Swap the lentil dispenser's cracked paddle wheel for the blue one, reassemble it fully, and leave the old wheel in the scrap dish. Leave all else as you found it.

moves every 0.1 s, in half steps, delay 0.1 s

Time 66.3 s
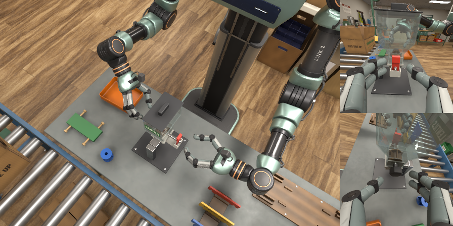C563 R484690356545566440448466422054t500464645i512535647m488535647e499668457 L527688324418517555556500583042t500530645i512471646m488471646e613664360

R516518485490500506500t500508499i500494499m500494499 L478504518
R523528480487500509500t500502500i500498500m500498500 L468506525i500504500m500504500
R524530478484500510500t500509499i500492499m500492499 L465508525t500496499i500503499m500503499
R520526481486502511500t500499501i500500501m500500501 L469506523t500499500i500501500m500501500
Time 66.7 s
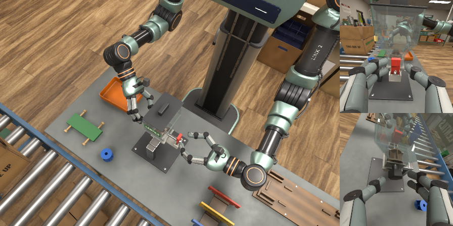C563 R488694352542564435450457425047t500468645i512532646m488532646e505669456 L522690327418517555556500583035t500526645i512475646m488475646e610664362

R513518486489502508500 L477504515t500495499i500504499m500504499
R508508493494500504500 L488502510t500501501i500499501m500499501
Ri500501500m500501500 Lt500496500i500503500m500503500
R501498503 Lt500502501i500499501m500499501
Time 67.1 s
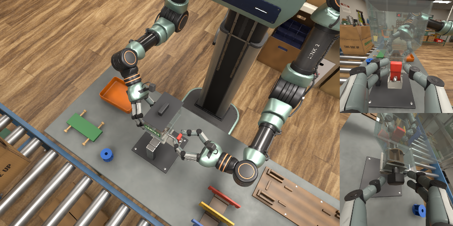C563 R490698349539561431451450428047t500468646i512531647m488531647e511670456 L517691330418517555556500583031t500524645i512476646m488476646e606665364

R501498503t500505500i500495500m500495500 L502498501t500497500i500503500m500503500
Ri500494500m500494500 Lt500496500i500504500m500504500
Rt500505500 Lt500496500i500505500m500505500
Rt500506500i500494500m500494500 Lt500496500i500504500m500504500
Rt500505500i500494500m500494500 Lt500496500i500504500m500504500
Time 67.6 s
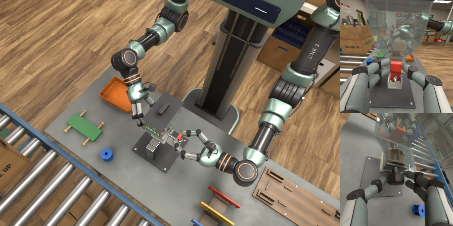C563 R490698349539561431451450428036t500472646i512526647m488526647e511670456 L517691330418517555556500583023t500520645i512480646m488480646e606665364

Rt500506500i500494500m500494500 Lt500501500i500501500m500501500
Rt500501500i500499500m500497500 Lt500494498i500505498m500505498
Rt500508497i500494498m500494498 Lt500486494i500511496m500511496
Rt500515494i500488496m500489496 Lt500480492i500514495m500514495
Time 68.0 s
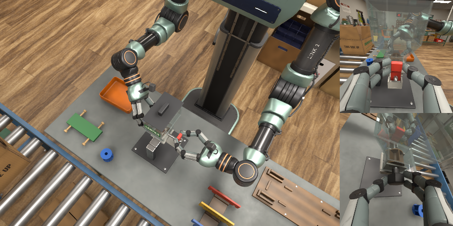C563 R490698349539561431451450428031t500475646i512523647m488523647e511670456 L517691330418517555556500583022t500520645i512482647m488481647e606665364

Rt500521491i500484494m500485494 Lt500482492m500514495
Rt500520493 L501494503i500514495
Ri500484495m500485495 L501476503m500515495
L501460503t500483493
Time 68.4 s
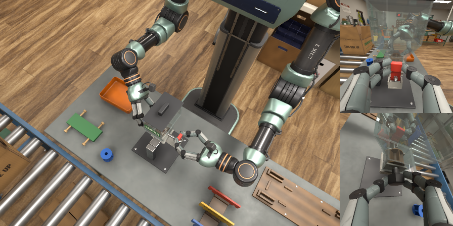C563 R490698349539561431451450428028t500477645i512522647m488522646e511670456 L517690330418517555556500583018t500518645i512482646m488482646e607665365

L502454501
L502458501
L501472503
hold
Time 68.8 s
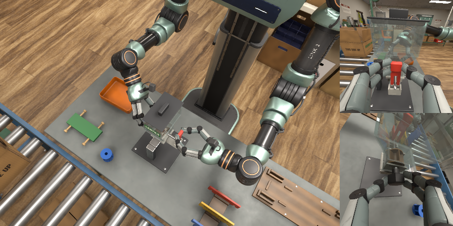C563 R490698349539561431451450428028t500477645i512522647m488522646e511670456 L517681330418518555556500583018t500518645i512482646m488482646e608665365

hold
hold
R482498514t500521492i500483494m500484495 Lt500482492i500516494m500516494
R464498525 Lt500481492
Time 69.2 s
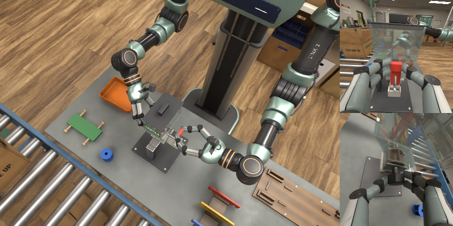C563 R489698350539562431452450428028t500477645i512522647m488522646e510670457 L518681330418517555556500583018t500518645i512482646m488482646e608665365

R449498535i500482494
R442498541m500483494 L499500502
R439498544 L501510503
R439498544 L502522501
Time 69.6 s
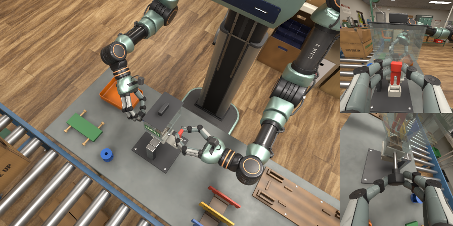C563 R477698358539561431451450428028t500477645i512522647m488521646e497667466 L517682330418517555556500583018t500518645i512482646m488482646e608665365

R440498542 L502530501
R446502538 L502530501
R456516532505500498500 L502530501
R470534521512500497500 L502524501t500486494i500512496m500512495
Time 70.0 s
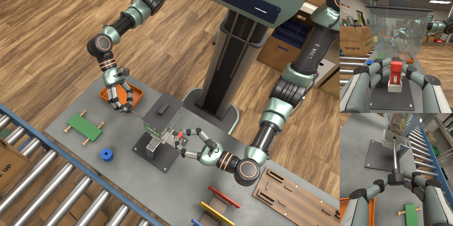C563 R465699367539562432451452427028t500477645i512522647m488521646e486662473 L517689330418517555556500583018t500518645i512482646m488482646e607665364

R489560504521500494500 L502514501t500495499i500504499m500504499
R514578489524500492500 Lt500501500i500499500m500499500
R540568473521500494500 Lt500502500i500498500m500498500
R554550466512500499500 Lt500503500i500497500m500497500
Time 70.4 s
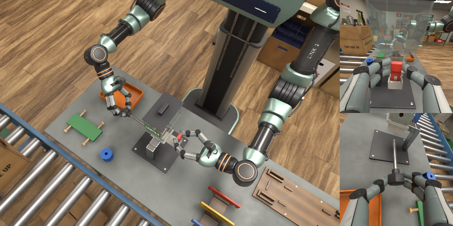C563 R466714365543569442449466421028t500477645i512522647m488521646e490665462 L517691330418517555556500583022t500520645i512481646m488481646e606665364

R550534471 Lt500504500i500496500m500496500
R534526481 L503498504t500512500i500488500m500488500
R518524491 L497502505499500502500t500520500i500481500m500481500
R508524497 L492506507t500519500i500481500m500481500
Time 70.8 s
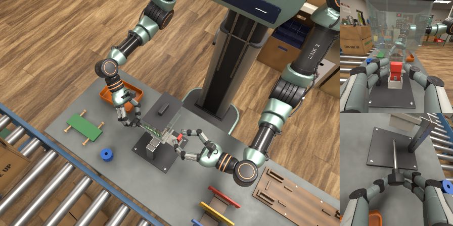C563 R474721360543571443449467420028t500477645i512522647m488521646e497667456 L517691330418517555556500583044t500531645i512470647m488470647e606665364

R502524501 L489508508501500503500t500513500
R499520502 L489506508
R502512501 L489506508
Rt500516494i500487496m500487496 L491508509502500501500
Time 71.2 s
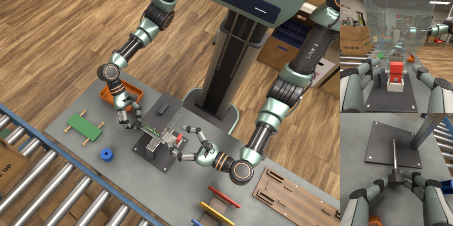C563 R474726360543571443449467421028t500477645i512522647m488521646e497668455 L515693332418516555556500583069t500544645i512458647m488458647e604665365

Rt500506499i500495499m500496499 L490508511
Rt500499500i500501500m500501500 L488506510499500502500
R501498503t500498500i500502500m500502500 L488506510499500502500
Rt500497500i500503500m500503500 L488504512
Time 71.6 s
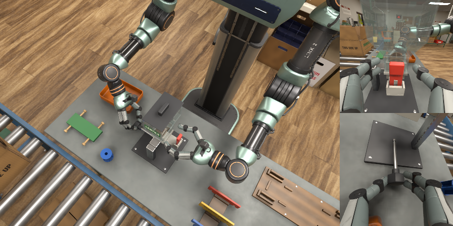C563 R474726360542571443449467421032t500475646i512524647m488523647e497668455 L512695334418515555556501583069t500544645i512458647m488458647e602665366

Rt500496500i500504500m500504500 L479506516502500501500
Rt500490500i500510500m500510500 L469506523
L465506525
Rt500494500 L469504523
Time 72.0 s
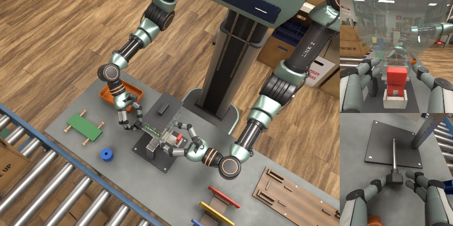C563 R474726360542571443449467421047t500467646i512531647m488531647e497668455 L506697338418514556556500583069t500544645i512458647m488458647e597664368

Rt500496500 L482500514
hold
Rt500496500
Lt500496500i500504500m500504500
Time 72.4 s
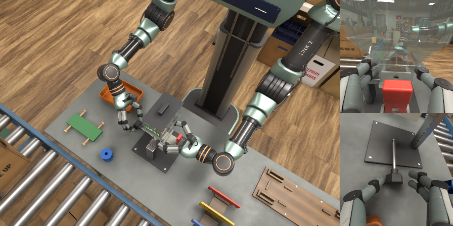C563 R474726360543571443449467421051t500466645i512534647m488534647e497668455 L503697339418514556556500583069t500544645i512458647m488458647e596664369

Lt500495500i500505500m500505500
Rt500496501 Lt500495500i500505500m500505500
Lt500495500i500505500m500505500
Lt500495500i500505500m500505500
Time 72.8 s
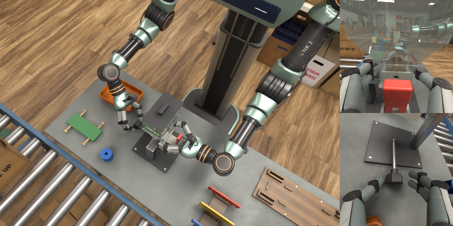C563 R474726360543571443449467421052t500465645i512534647m488534647e497668455 L503697339418514555556500583059t500538645i512463647m488463647e596664368

Lt500499500i500501500m500501500
Rt500496500 Lt500492499i500506499m500506499
Lt500483497i500512498m500512498
R503498504t500493500i500502500m500502500 L502496501t500477495i500518497m500518497
R498482513 L502482501
R495460520501500498500 L502466501t500477494i500519497m500519497
R499440515t500501500 L503454504
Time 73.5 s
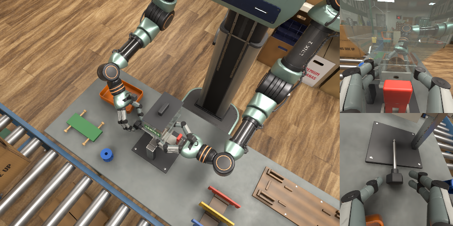C563 R474725361543571444449467420058t500460645i512535647m488535647e497668456 L503696339418514555556500583055t500537645i512464646m488464646e596664369

R510428507501500494500t500504500m500501500 L505448503
R523414493503500488500 L512440494
R534400481504498487500 L523438485
R539398474503498484500 L548452470
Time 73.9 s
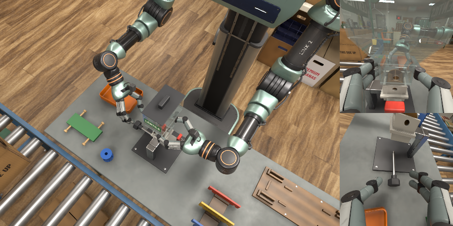C563 R476710362546569445447471420057t500462646i512536647m488536647e495667460 L504685339418514555556500583055t500536645i512464647m488464647e598665371

R540398473503498484500 L569466458
R540410473503498484500 L576480453
R542430474503498486500 L570488456
R540468473502500492500 L554494466
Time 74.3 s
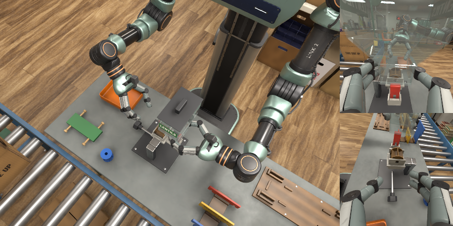C563 R485687355555565447445480419056t500462646i512536647m488536647e496667450 L519677329418514555556500583055t500536645i512464647m488464647e610665363

R536500471500500496500 L537496478
R532520475 L520496492
R525522481
R515516492 L501498503
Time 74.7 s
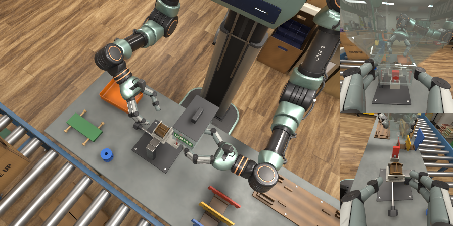C563 R492687349557563448445483419056t500462646i512536647m488536647e503668444 L525677325418514555556500583055t500536645i512464647m488464647e614664361

R504504500
hold
hold
hold
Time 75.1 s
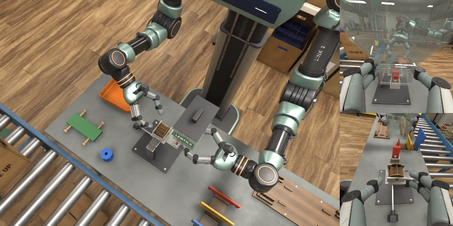C563 R493689348557563448445482419056t500462646i512536647m488536647e504668444 L525677325418514556556500583055t500536645i512464647m488464647e614664361

hold
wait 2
R509508495t500502500i500498500m500498500
R520518487t500507499i500495499m500495499
R527524480t500503500i500497500m500498500
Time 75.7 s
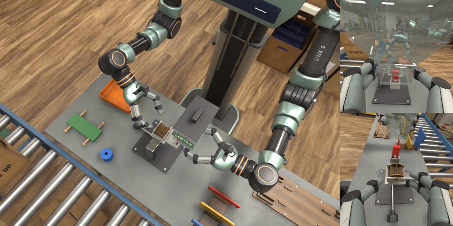C563 R494689348557563448445482419056t500463646i512536647m488536647e504668443 L525677325418514556556500583055t500536645i512464647m488464647e614664361

R528526478500498500500t500501500i500499500
R525524481t500498500i500501500
R518520486
R510508494t500499500i500501500
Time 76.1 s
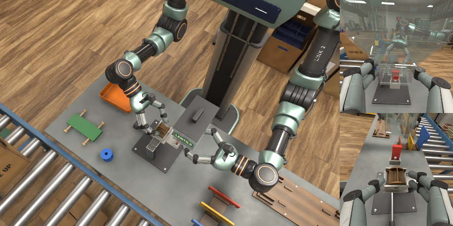C563 R500696342558563448445483418051t500465645i512533647m488534647e511668439 L525677324418514556556500583055t500536645i512464647m488464647e614664361

R504500500
hold
Rt500504500i500496500m500496500
Rt500505500i500495500m500495500
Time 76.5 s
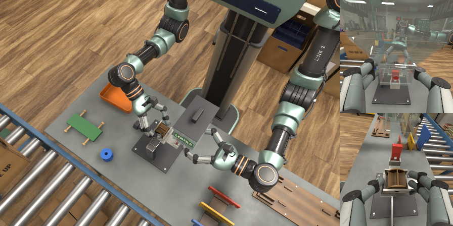C563 R501697342558563448445483418052t500465645i512534647m488534647e511668438 L525677325418514556556500583055t500536645i512464647m488464647e614664361

Ri500495500m500495500
Rt500505500i500495500m500495500
Rt500505500i500495500m500495500
Ri500495500m500495500
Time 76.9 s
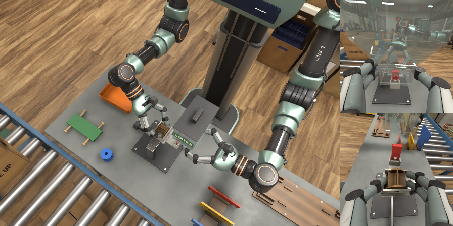C563 R501697342558563448445483418039t500471645i512527647m488527647e511668438 L525677325418514556556500583055t500536645i512464647m488464647e614664361

Rt500505500i500495500m500495500
Rt500505500i500495500m500499500
Ri500495500
Rt500502499i500498499m500497499
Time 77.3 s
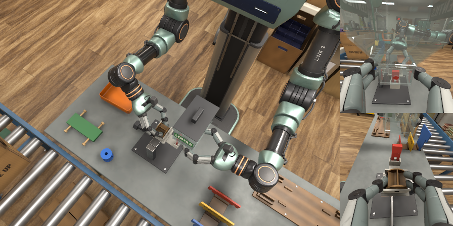C563 R501696342558563448445483418033t500474646i512523647m488526647e511668438 L525677325418514556556500583055t500536645i512464647m488464647e614664361

Rt500507498i500495498m500493498
Rt500512496i500491497m500489497
R501496503t500514496i500490497m500488497
R501484503
R501470503
R499458502t500509497
R498454504501500503500t500505499i500498501m500493499
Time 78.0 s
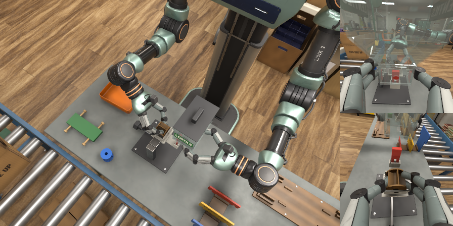C563 R501693342558563448445483418017t500483644i512514644m488519646e511667438 L525677324418514556556500583055t500536645i512464647m488464647e614664361

R492456512500496509500t500502500i500502502m500494499
R483468521499490515500t500504499i500501501m500493498
R476490531500484522500t500505498
R473506538499480529500t500507498i500499500m500493498
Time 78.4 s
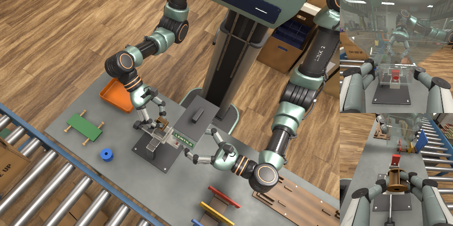C563 R498685345554568451451478416016t500482644i512513645m488518646e509667437 L525677325418514556556500583055t500536645i512464647m488464647e614664361

R471512541498478532500
R469514541498480532500t500506498
R469516541500480533500
R469516541500478533500
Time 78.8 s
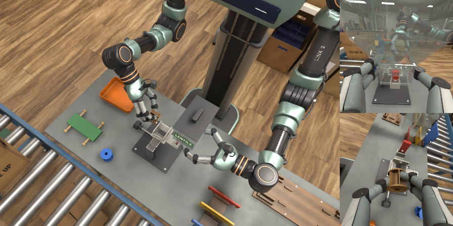C563 R491688353544579458471468410016t500483644i512514645m488518646e508668441 L525677325418514556556500583055t500536645i512464647m488464647e614664361

R471514541500478533500
R469514541500480533500
R469516541500480533500
R471516541500480533500
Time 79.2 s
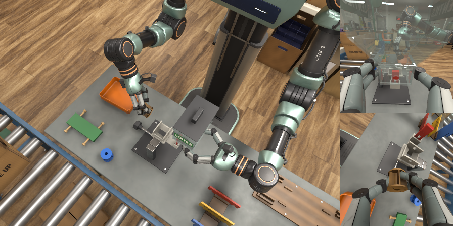C563 R484692362529589464494464407016t500483644i512514645m488518646e509669446 L525677325418514556556500583055t500536645i512464647m488464647e614664361

R471514541500480533500
R471514541500480533500
R471516541500480533500
R471516541498480532500
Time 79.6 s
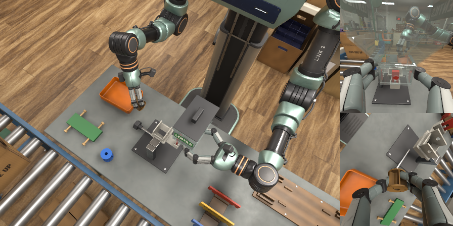C563 R477696371512593467518465408016t500483644i512514645m488518646e512670454 L525677325418514556556500583055t500536645i512464647m488464647e614664361

R469516541500478533500
R469516541500480533500
R471518541500480533500t500506498i500499501m500492498
R470518543500480533500
